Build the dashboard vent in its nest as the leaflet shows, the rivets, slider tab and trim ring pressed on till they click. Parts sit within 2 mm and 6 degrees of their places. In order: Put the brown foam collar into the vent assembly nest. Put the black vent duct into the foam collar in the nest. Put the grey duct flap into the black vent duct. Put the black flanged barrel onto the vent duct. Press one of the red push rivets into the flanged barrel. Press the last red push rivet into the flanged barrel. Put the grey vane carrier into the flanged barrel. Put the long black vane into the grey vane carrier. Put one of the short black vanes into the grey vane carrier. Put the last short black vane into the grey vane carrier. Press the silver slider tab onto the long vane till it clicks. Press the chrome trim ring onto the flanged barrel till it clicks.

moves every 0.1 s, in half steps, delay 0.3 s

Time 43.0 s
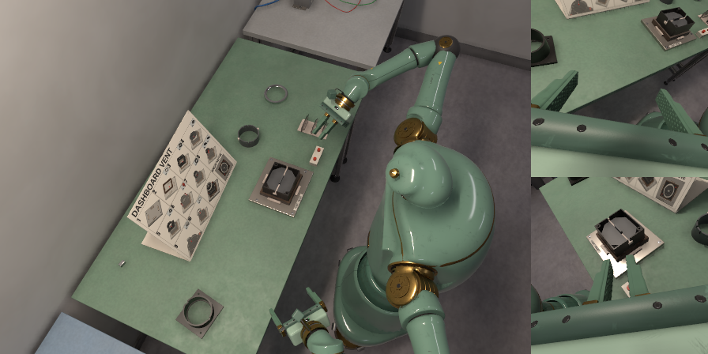C561 R538811463432557453444500583020e643758498 L499810323466557574591500541110e572756240

B505524467
B502511485
hold
hold
hold
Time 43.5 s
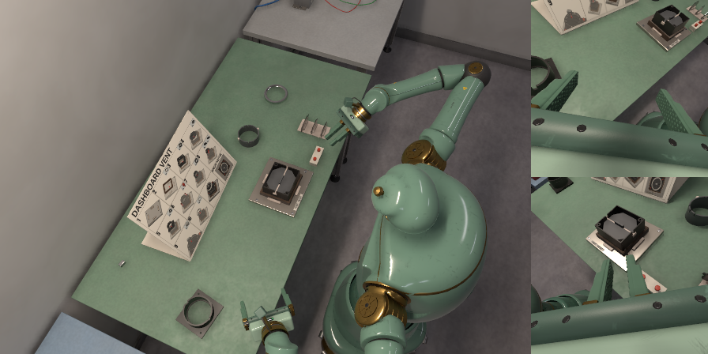C561 R545810459426557464457500590020e655758477 L485811326478557579596500527110e545756233

hold
hold
hold
hold
hold
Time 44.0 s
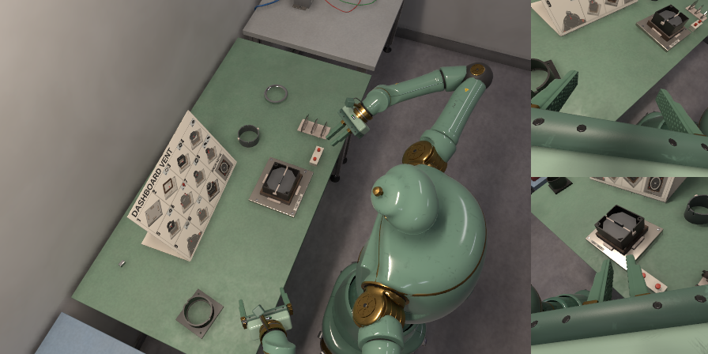C561 R545811459426557464457500590020e654758477 L485810326478557579596500527110e545756233

L468502492500502500500
L436506484500506500500
L419514478500508500500
L412524477500508500500
L412534477500508500500
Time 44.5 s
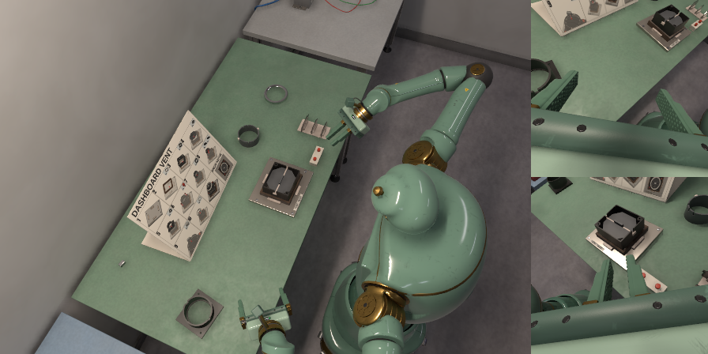C561 R545811459426557464457500590020e655758477 L481811325479558579597500526110e541760233

L412540477501508502500
L414544478501506502500
L416546477498506501500
L419552478498508501500
L424554480499506503500
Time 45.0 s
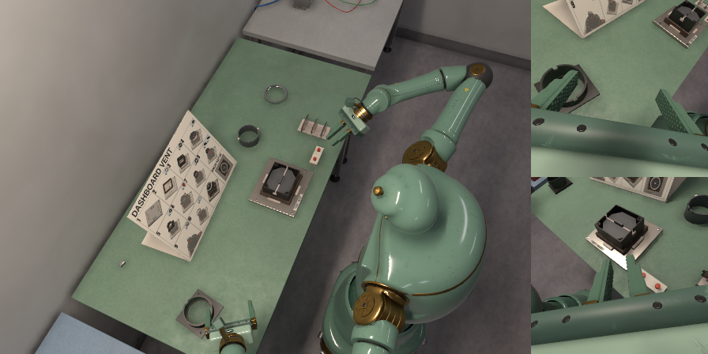C561 R545811459426557464457500590020e655758477 L455820318486557581599500517110e524779237

L439550485499504503500
L454540489498504501500
L476522495
L493506499
L499500498
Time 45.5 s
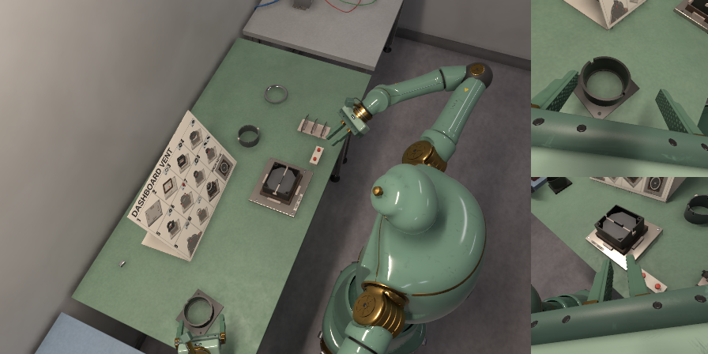C561 R545811459426557464457500590020e654758477 L438833314491557582599500511110e511797249

hold
L498500505
L495504530
L491510556
L491514556
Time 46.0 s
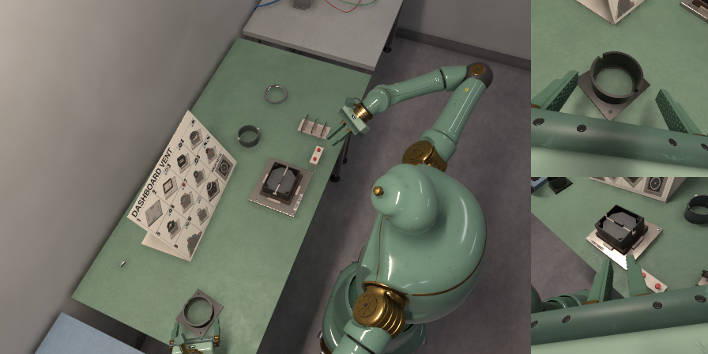C561 R545811459426557464457500590020e654758477 L436835313491557581599500511110e510798250

L494516542
L496522521
L499530507
L500534500
L502532499
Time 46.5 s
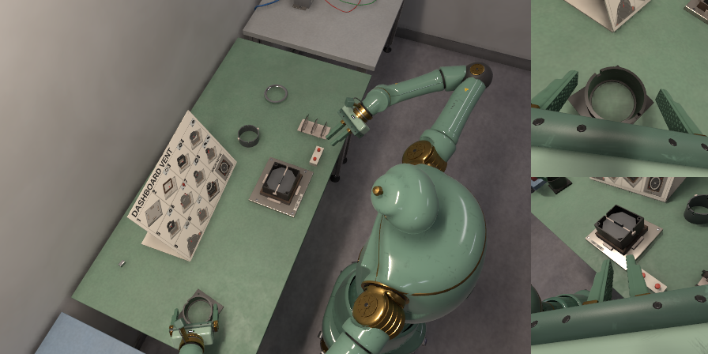C561 R545811459426557464457500590020e654758477 L434839325491557581599500511110e506802255

L502518499
hold
hold
L500500500500500500464
hold
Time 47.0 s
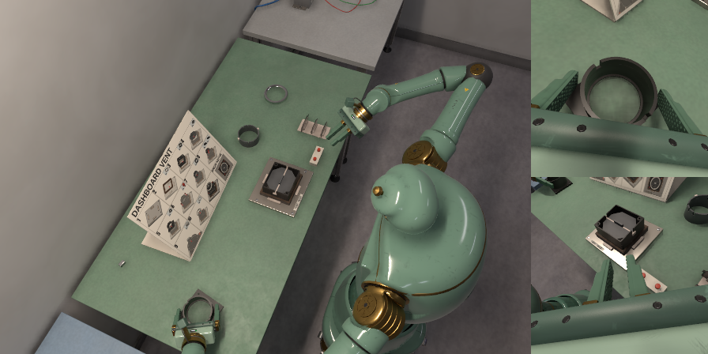C561 R545811459426557464457500590020e654758477 L434846326491557581599500511110e506805256

hold
hold
L502492499
L502478499
L499460498
L499450498
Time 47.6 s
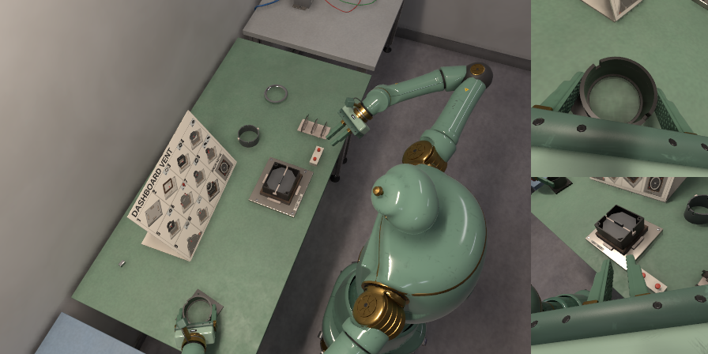C561 R545811459426557464457500590020e654758477 L434846326491558581599500511093e506805256

L502458499
L502478499
hold
hold
hold
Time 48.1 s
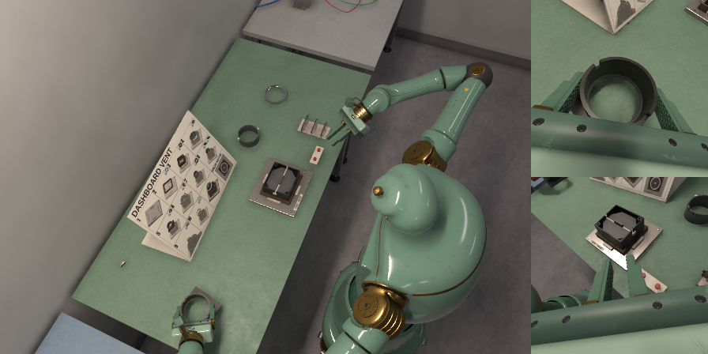C561 R545811459426557464457500590020e654758477 L434836325491558581599500511093e506801255

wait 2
B500494500
B500485500
B500475500
B500465499
B500457499
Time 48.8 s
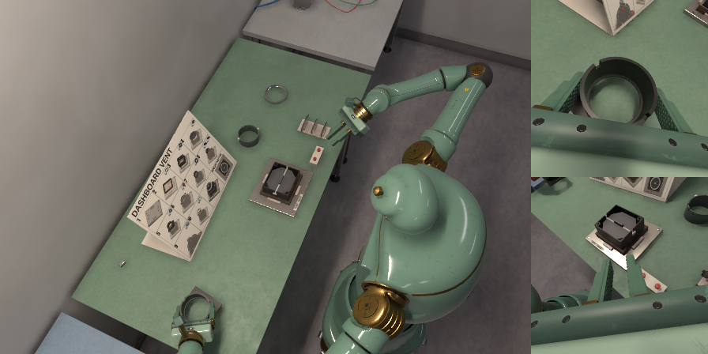C561 R546810461426557464457500590020e656758480 L435836328491557582599500511093e507801257

B500451499
B501448500
B501447500
B500448499
B500452499
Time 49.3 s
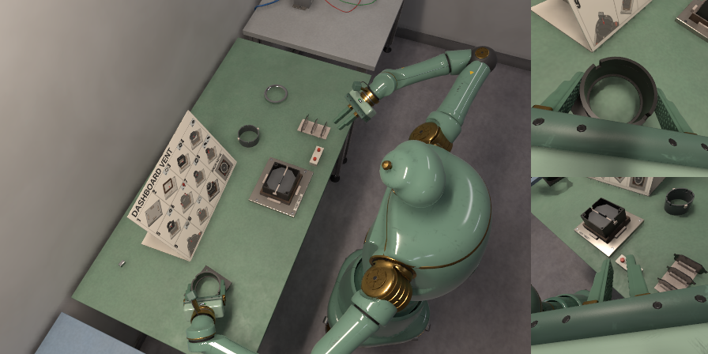C561 R556811484426557464457500590020e666758502 L444836351491557581599500511093e517801280

L502498499 B500459499
B500467500
B500476500
B500487500
hold
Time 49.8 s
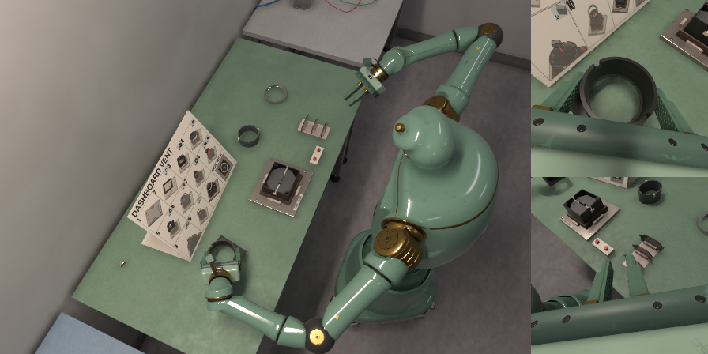C561 R566811505426557464457500590020e676758524 L454836372492558581599500510093e526801302

hold
hold
hold
hold
hold
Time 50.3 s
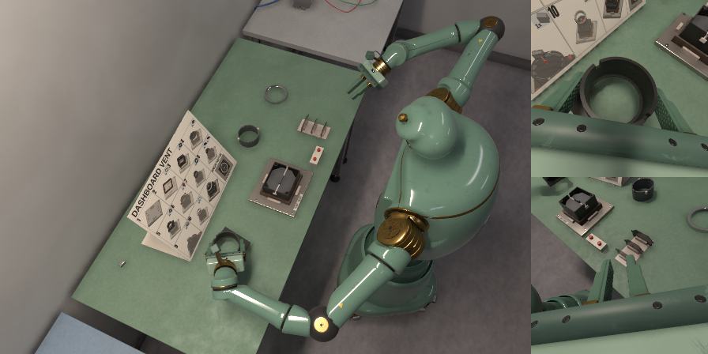C561 R567811509426557465457500590020e677758527 L455836376492557581599500510093e528801305

hold
L518472516500498500500
L535446537500496500500
L553442553500494500500
L565452566502494499500
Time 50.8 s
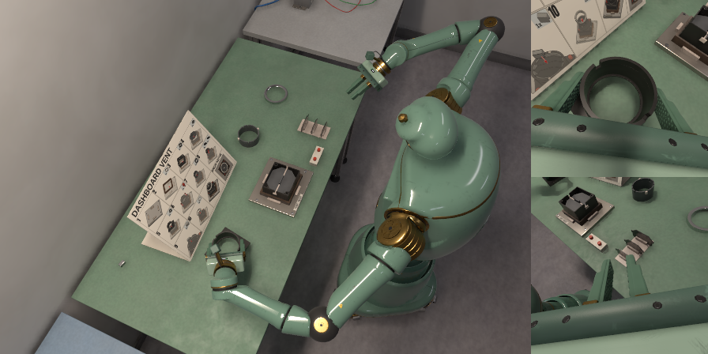C561 R567811509426557465457500590020e677758527 L457834377491557581599500511093e528800304

L573468573502494499500
L574480577502494499500
L576488576500494500500
L576494576500492500500
L577496578502492499500
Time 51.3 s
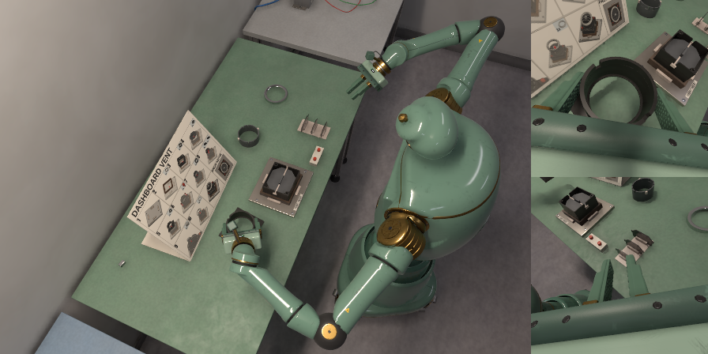C561 R567811509426557465457500590020e677758527 L472823393486558581599500517093e532796299

L575498579502494499500
L574504577500494500500
L573508573500494500500
L562510563502494499500
L546512548502494499500
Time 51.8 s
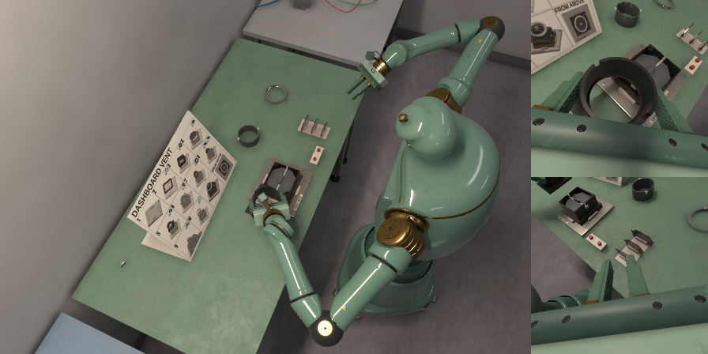C561 R567811509426557465457500590020e677758527 L493822415480557580597500524093e527801305

L526510526
hold
L502500499
hold
hold
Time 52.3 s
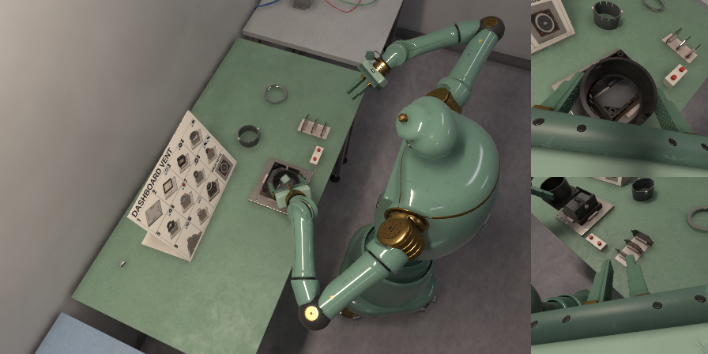C561 R567811509426557465457500590020e677758527 L505825428477557579596500528093e524808314

hold
L501500502
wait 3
L490504528
L482510554
L482512554
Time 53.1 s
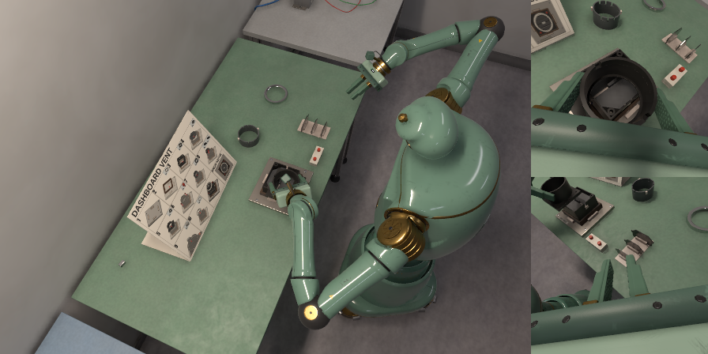C561 R567811509426557465457500590020e677758527 L505826429477557579596500528093e523808314

L486508539
L493504518
hold
hold
L502498499
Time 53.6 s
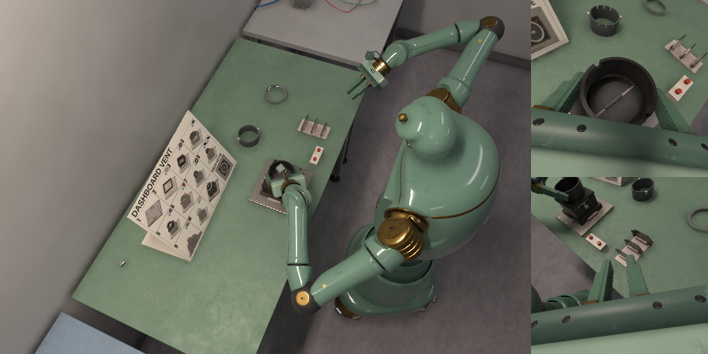C561 R567811509426557465457500590020e677758527 L501828439477557579596500528093e519813326

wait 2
L502502499
L502510499
L502516499
hold
L500504500
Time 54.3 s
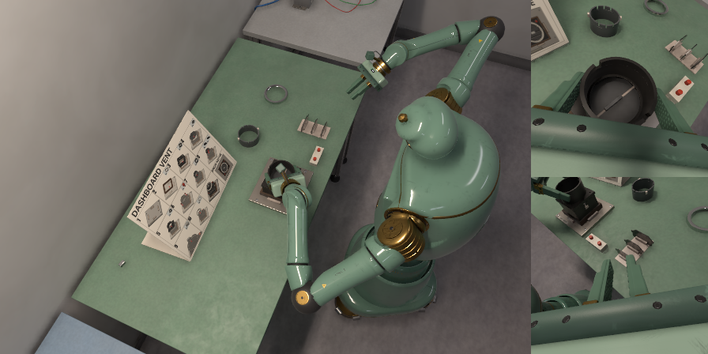C561 R567811509426557465457500590020e677758527 L501830439477557579596500528093e519814325

hold
hold
L500502500500500500517
hold
hold
hold
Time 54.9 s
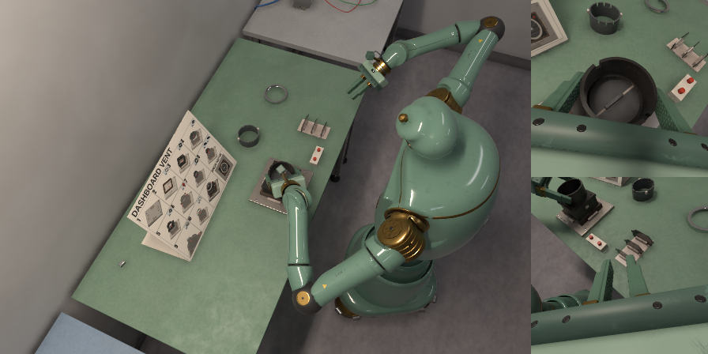C561 R567811509426557465457500590020e677758527 L501831439477557579596500528107e520814325

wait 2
R480502474500488500500 L500462500
R461508449500476500535 L501430493
R452520438500470500500 L505438461
R450530434500466500500 L509456424e521452426
R451536436501466502500 L513468403
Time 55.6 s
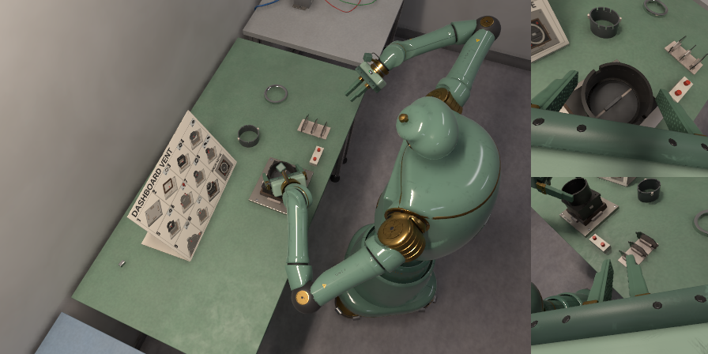C561 R563812504429557458449500586028e671761532 L502823439477557579596500528110e518811325

R453542440501468502500 L513474399
R456548443502468499500 L513480399
R456552443502466499500 L513482397499502498500
R459556444503466501500 L513484397
R463558448503468501500 L513486399
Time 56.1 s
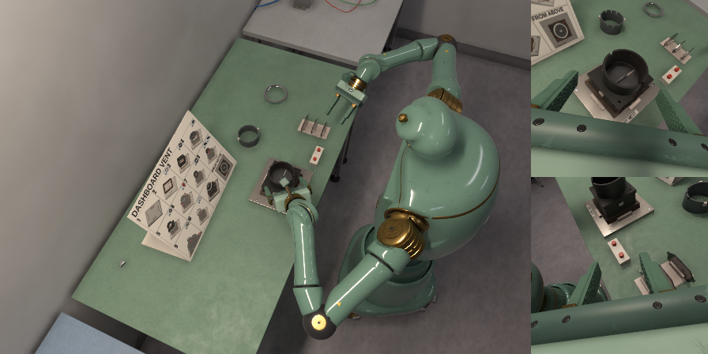C561 R548825485449557436422500563055e648797541 L505814411477557579596500528110e530796300

R469554459500472500500 L513490399e612376448
R478544468500478500500 L510492400e610404466
R488524483502488499500 L506492413
R498508494 L505496430
L505500461500500500500
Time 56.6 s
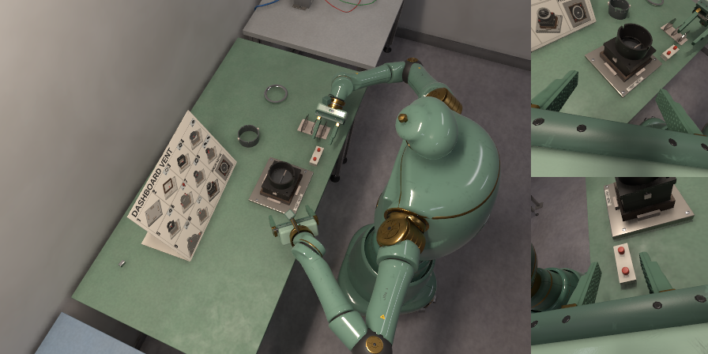C561 R539839474468558425408500540055e627815536 L507811384477557579596500528110e558766283

hold
hold
hold
hold
hold
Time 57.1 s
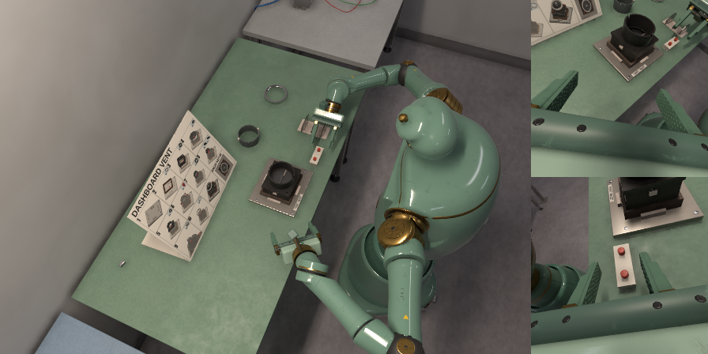C561 R539839474468558425408500540055e625815536 L508810377478557579596500527110e568763281

R501498502
hold
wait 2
R489506474500500500475
R478514448
R475516447
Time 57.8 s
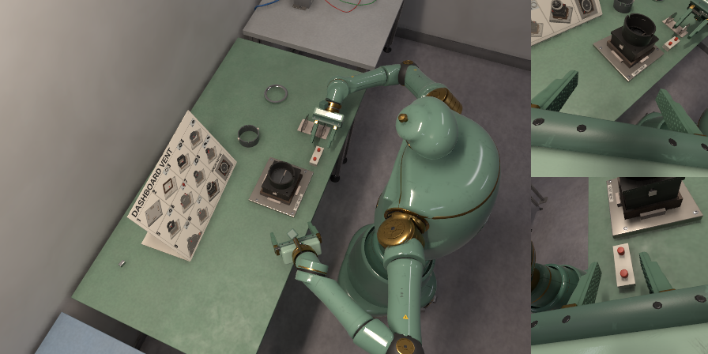C561 R539839473468558425408500540052e625815536 L508810377478557579596500527110e568763281

R484516461
R492522482
R499526494
R502518499
R500506500501500502500
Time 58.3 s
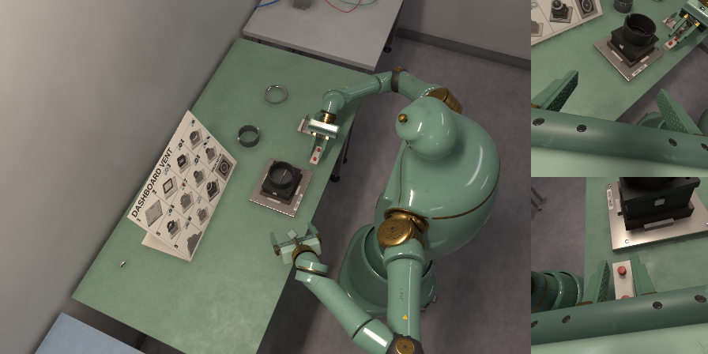C561 R534845463468558425408500540030e618820532 L508810377478557579596500527110e568763281

hold
R500498500500500500470
hold
hold
hold
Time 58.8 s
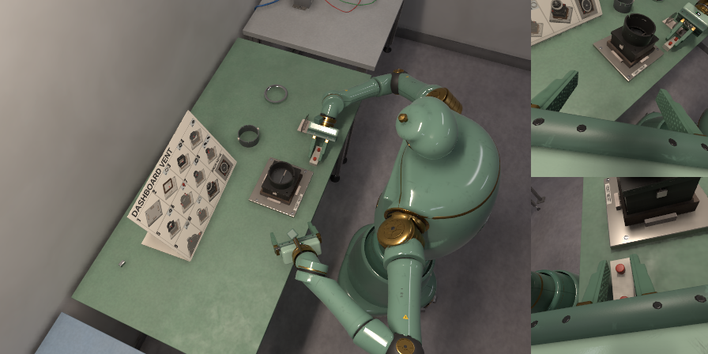C561 R534847463468558425408500540012e618821531 L508810377478557579596500527110e568763281

R502496499
R502484499
R501470502
R501458502
R502452499
R502468499
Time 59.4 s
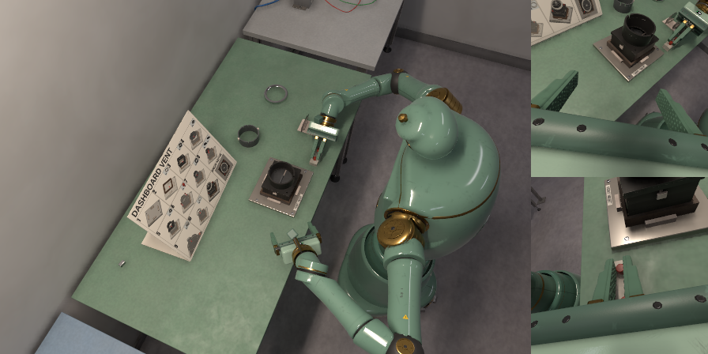C561 R534843463468558426408500540011e618820532 L508810377478557579596500527110e568763281

R502488499
R500498500
hold
hold
hold
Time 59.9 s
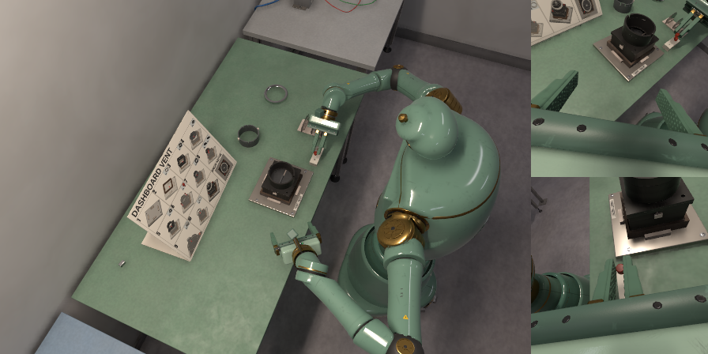C561 R534837463468558425408500540011e617818533 L508811377478557579596500527110e568763281

R488472497500490500500
R471448493500480500500
R448448490500474500500
R430458489501472502500
R420472486501470502500
R416486486503470501500
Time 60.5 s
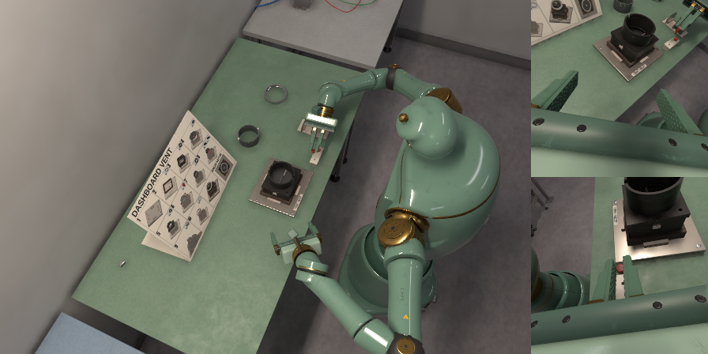C561 R528828462478558422404500528011e605814531 L508810377478557579596500527110e568763281

R413498485502472499500
R416508486502474499500
R430516489501476502500
R449520491501482502500
R472514497503490501500 L502498499
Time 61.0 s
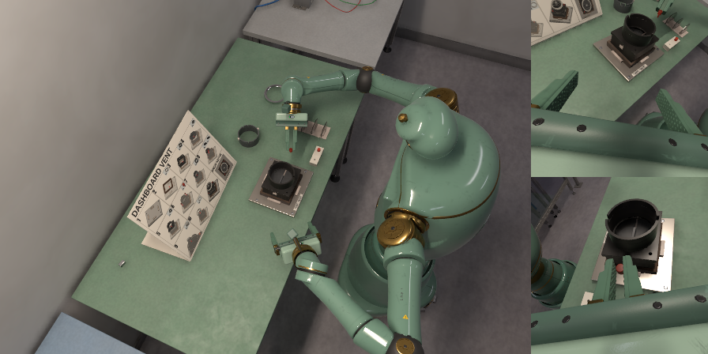C561 R507825459499557418400501502011e575802515 L508811377478557579596500527110e568763281

hold
hold
hold
R500500500
hold
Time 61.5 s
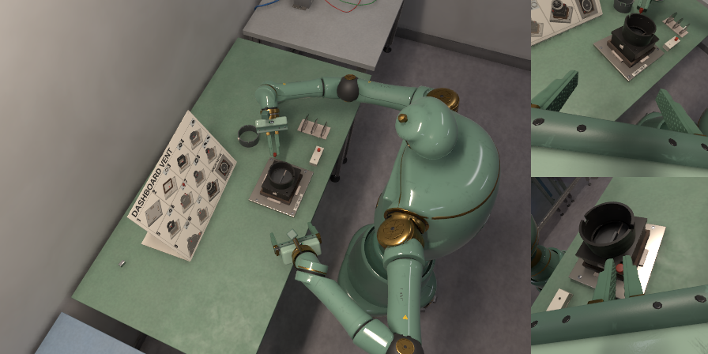C561 R498827457508558419401500490011e565796504 L508810376478557579596500527110e568763281

R502500490
R504504474
R506506469
R505506476
R502506488
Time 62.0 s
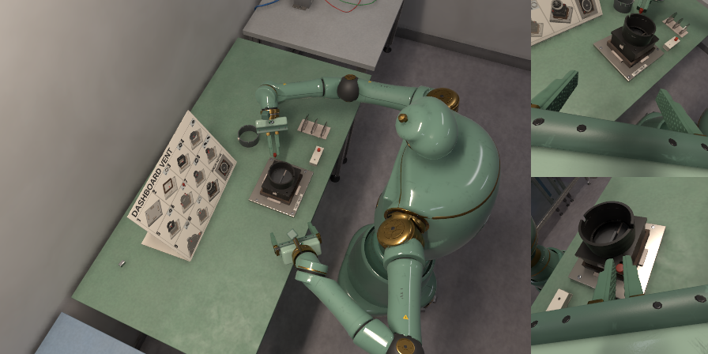C561 R498828456508558419400500490011e565797503 L508810377478557579596500527110e568763281

R502510495
R502514499
R502514499
R500510500
hold
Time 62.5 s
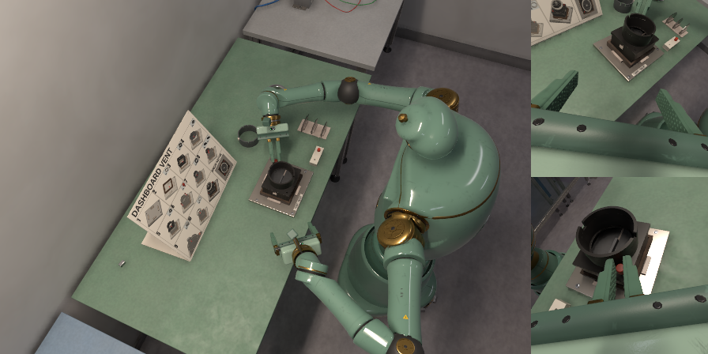C561 R498830451508558419400500490011e566799503 L508810377478557579596500527110e568763281

hold
hold
R502504499
R502510499
R500510500
R500512500
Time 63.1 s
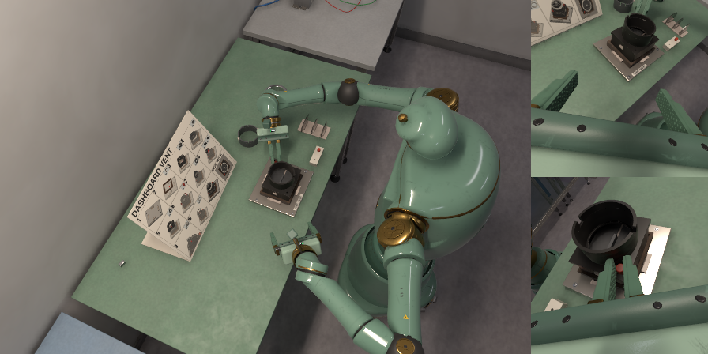C561 R498833451508558419400500490011e566800502 L508810376478557579596500527110e568763281

hold
hold
R500506500
R500500500
R500496500
R500492500
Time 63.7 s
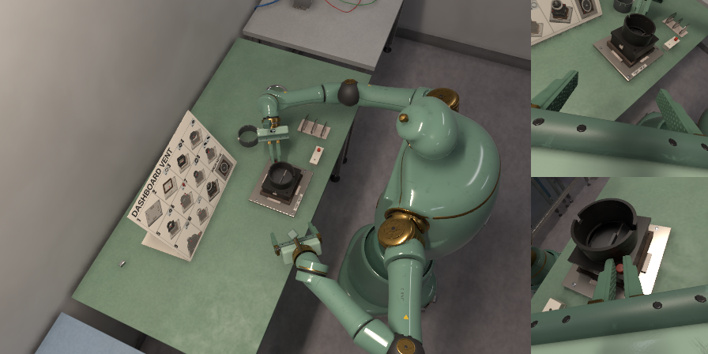C561 R498833452508557418400500490011e566800502 L508810376478557579596500527110e568763281

hold
hold
hold
hold
R502502499
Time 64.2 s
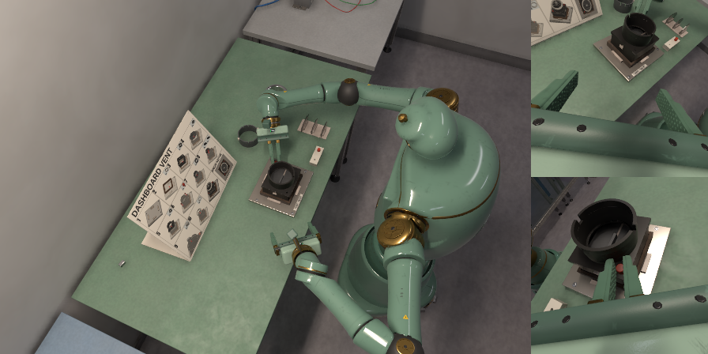C561 R498832452508558419400500490011e566800502 L508810376478557579596500527110e568763281

R502504499498500501515
R502504499498500501508
hold
hold
hold
hold
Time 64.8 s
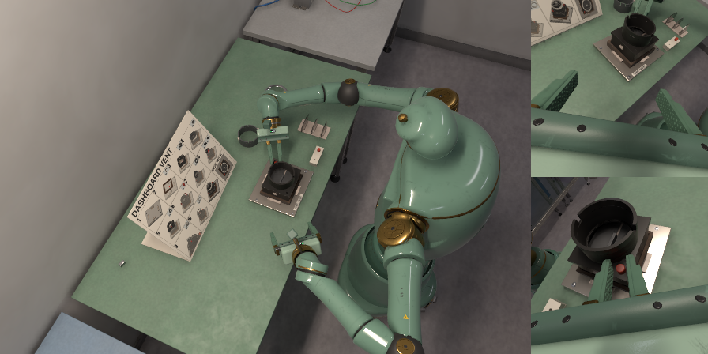C561 R498833451508558419400500490019e566800502 L508810376478557579596500527110e568763281

R504466505500504500500 L484478518500502500500
R511434511500510500500 L467456540497506499460
R525424524500520500500 L464454563495508498460
R542428537500530500500 L469462581496510500460
R557436547500534500500 L479470594496508500483
R567448554497536499500e592522578 L490478598496506500500e374618577
R571462559497536499500 L499486600496506502500e391582592
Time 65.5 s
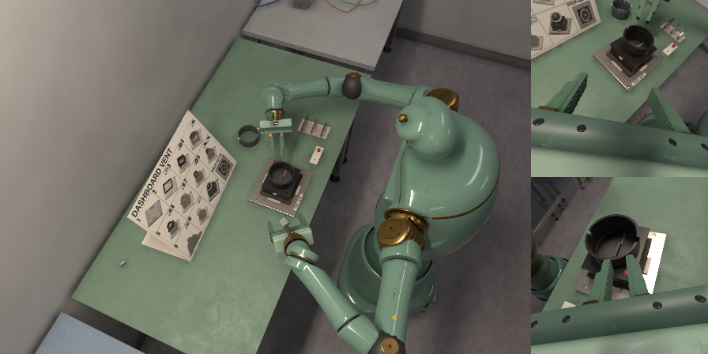C561 R502820455498558419400500502019e575799516 L502803387482560578597499522070e549773286

R574474562497534499500 L509492603496508502500
R574484562497534499500 L522496602496508502500
R575490564497534499500 L529498599496508502500
R578494565500534500500 L536502595494508502500
R578496565500534500500 L542504593494508501500
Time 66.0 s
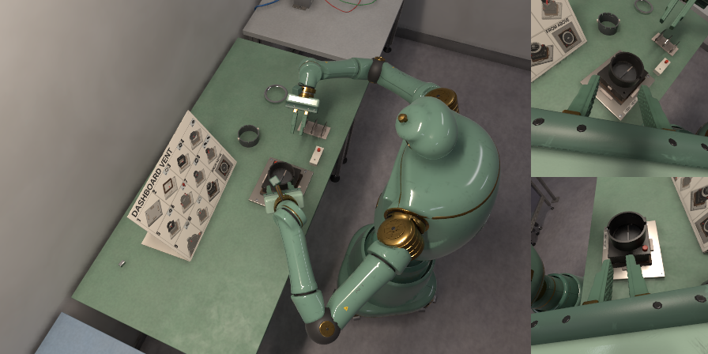C561 R520809470471558424406499535019e603804535 L501798414489563577599499515055e521795311

R578498565497534499500 L549510590496508500500
R576500566497534499500 L553518584496510502500
R578502565499534498500 L557530578496510502500
R579504562499534498500 L558542571497508499500
R575506559499532498500e627326457 L558556560497508499500
